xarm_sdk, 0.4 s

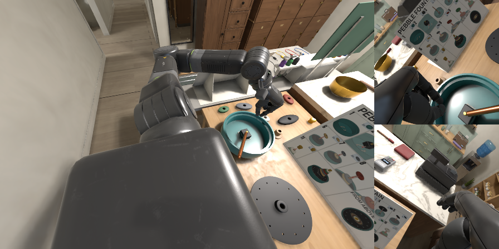R 583 -208 544, 0 0 -100, 100 0 0, 96, tips 15 -12 123, 21 106 124, 4 106 125, -13 107 122, -28 104 102. L 387 298 202, 1 -1 -100, -89 45 -2, 0, tips 15 -36 124, 17 -51 125, 6 -43 73, -10 -40 65, -21 -39 58. Base. Head 75 56. Camera 10 69 605, 14 53 -83, 96 -26 0
right.set_servo_cartesian([583.5, -208.5, 544.3, -180.0, 0.1, 89.9])
right.set_gripper_position(850)
right.move_thumb(14.9, -12.0, 123.1)
right.move_index(21.1, 105.6, 124.2)
right.move_middle(4.0, 106.3, 125.3)
right.move_ring(-12.5, 106.7, 121.6)
right.move_little(-28.1, 104.4, 102.2)
left.set_servo_cartesian([387.3, 298.0, 202.5, -179.1, -0.3, -117.0])
left.set_gripper_position(0)
left.move_thumb(14.7, -36.2, 124.2)
left.move_index(16.7, -50.6, 125.3)
left.move_middle(6.0, -43.4, 73.0)
left.move_ring(-10.1, -40.5, 64.6)
left.move_little(-21.1, -39.3, 58.3)
base.move(0.0, 0.0, 0.0)
head.move(74.8, 56.3)

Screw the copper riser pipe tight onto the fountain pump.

right.set_servo_cartesian([573.8, -189.8, 521.3, -180.1, -1.5, 91.3])
left.set_servo_cartesian([376.2, 287.2, 188.6, -179.1, 1.7, -120.2])
left.set_gripper_position(135)
left.move_thumb(14.8, -23.7, 124.5)
left.move_index(14.4, -70.4, 125.8)
left.move_middle(5.8, -43.8, 74.4)
left.move_ring(-10.2, -40.6, 65.8)
left.move_little(-20.8, -39.4, 59.2)
